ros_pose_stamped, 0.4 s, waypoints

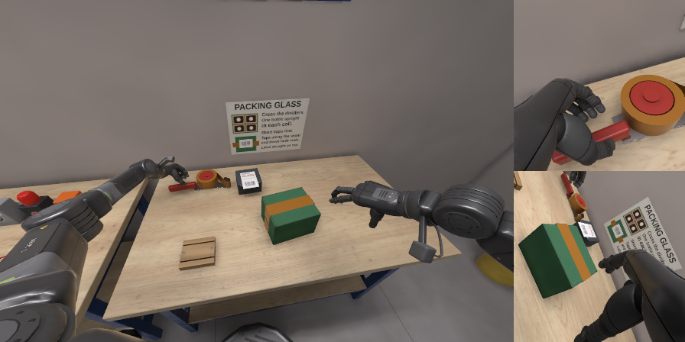R 432 -176 253, 34 4 -94, 45 87 20, 96, tips 15 -12 123, 24 106 124, 7 106 125, -10 40 66, -22 39 60. L 604 515 71, 20 -40 -89, -90 -44 0, 40, tips 15 -19 124, 21 -75 126, 4 -74 125, -12 -75 122, -28 -76 110. Base. Head 13 40. Camera 76 21 656, 74 18 -64, 23 -97 0
right_pose: {position: {x: 0.4320, y: -0.1759, z: 0.2529}, orientation: {x: 0.245, y: 0.954, z: 0.062, w: 0.162}}
right_gripper: {position: 0.0960}
right_thumb: {thumb_x: 0.0151, thumb_y: -0.0119, thumb_z: 0.1231}
right_index: {index_x: 0.0238, index_y: 0.1058, index_z: 0.1243}
right_middle: {middle_x: 0.0066, middle_y: 0.1062, middle_z: 0.1250}
right_ring: {ring_x: -0.0097, ring_y: 0.0402, ring_z: 0.0660}
right_little: {little_x: -0.0215, little_y: 0.0394, little_z: 0.0597}
left_pose: {position: {x: 0.6044, y: 0.5148, z: 0.0713}, orientation: {x: 0.825, y: -0.515, z: 0.197, w: 0.121}}
left_gripper: {position: 0.0403}
left_thumb: {thumb_x: 0.0148, thumb_y: -0.0193, thumb_z: 0.1242}
left_index: {index_x: 0.0213, index_y: -0.0747, index_z: 0.1255}
left_middle: {middle_x: 0.0042, middle_y: -0.0745, middle_z: 0.1250}
left_ring: {ring_x: -0.0123, ring_y: -0.0750, ring_z: 0.1217}
left_little: {little_x: -0.0280, little_y: -0.0765, little_z: 0.1096}
base: {forward: 0.0000, left: 0.0000, turn_left: 0.000}
head: {pan: 0.233, tilt: 0.697}

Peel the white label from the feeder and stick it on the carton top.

right_pose: {position: {x: 0.4320, y: -0.1752, z: 0.2530}, orientation: {x: 0.247, y: 0.953, z: 0.060, w: 0.165}}
right_gripper: {position: 0.0956}
right_thumb: {thumb_x: 0.0153, thumb_y: -0.0115, thumb_z: 0.1230}
right_index: {index_x: 0.0236, index_y: 0.1051, index_z: 0.1244}
right_middle: {middle_x: 0.0065, middle_y: 0.1054, middle_z: 0.1250}
right_little: {little_x: -0.0214, little_y: 0.0394, little_z: 0.0598}
left_pose: {position: {x: 0.6024, y: 0.4585, z: 0.1254}, orientation: {x: 0.812, y: -0.538, z: 0.210, w: 0.081}}
left_gripper: {position: 0.0407}
left_thumb: {thumb_x: 0.0146, thumb_y: -0.0194, thumb_z: 0.1239}
left_index: {index_x: 0.0214, index_y: -0.0748, index_z: 0.1255}
left_middle: {middle_x: 0.0043, middle_y: -0.0748, middle_z: 0.1250}
left_ring: {ring_x: -0.0123, ring_y: -0.0751, ring_z: 0.1217}
left_little: {little_x: -0.0280, little_y: -0.0767, little_z: 0.1096}
base: {forward: 0.0001, left: 0.0002, turn_left: 0.000}
head: {pan: 0.232, tilt: 0.696}
